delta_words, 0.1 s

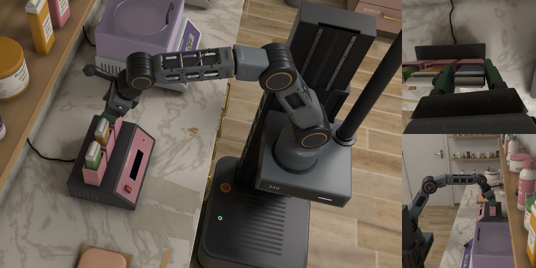R -134 1024 773, -45 89 3, 5 0 100, 59. Camera 2097, 9 82 57, 99 -12 0

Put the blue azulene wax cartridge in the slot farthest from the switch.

R right 1 up 1 open 8
